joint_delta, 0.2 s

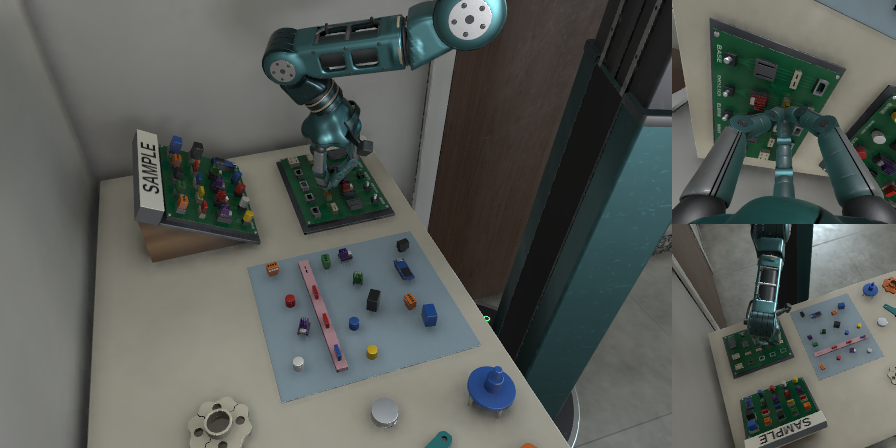R joints 6 5 74 -11 -115 -16, 334 -47 817, 5 -2 -100, 99 16 5, 0, tips 0 -7 154, 7 4 154, -8 5 153. Torso joints 839. Base. Camera 274 686 1370, 5 -74 -67, -100 -6 0

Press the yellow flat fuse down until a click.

R482510480445507400500t500506497i493496496m506496497 B500500500
